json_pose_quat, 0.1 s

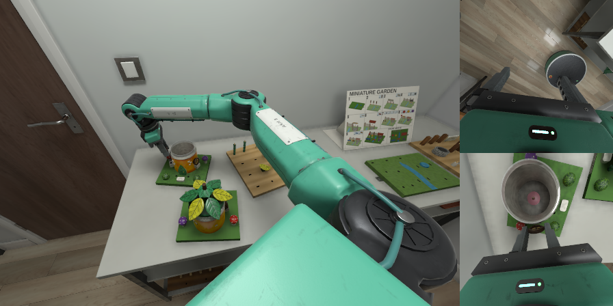R 708 -167 124, -7 -20 -98, -94 34 0, 34. L 359 503 314, 0 0 -100, 0 -100 0, 110. Base. Head -38 42. Camera 121 -50 596, 58 -46 -67, -61 -79 0
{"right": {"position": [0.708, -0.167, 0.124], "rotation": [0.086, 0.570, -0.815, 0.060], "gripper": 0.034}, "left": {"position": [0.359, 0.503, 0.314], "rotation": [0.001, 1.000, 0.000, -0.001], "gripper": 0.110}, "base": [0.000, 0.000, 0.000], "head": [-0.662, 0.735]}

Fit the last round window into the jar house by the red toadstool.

{"right": {"position": [0.708, -0.167, 0.096], "rotation": [0.084, 0.570, -0.816, 0.059], "gripper": 0.024}}
